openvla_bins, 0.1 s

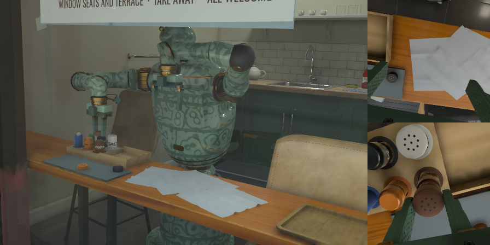R -355 42 1650, -4 98 19, 79 15 -60, 39. L -64 -64 1491, -4 98 19, 79 14 -60, 110. Base. Camera 474, 4 -98 -19

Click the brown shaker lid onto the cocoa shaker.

128 132 128 128 128 128 67 128 128 128 128 128 128 255 128 128 128
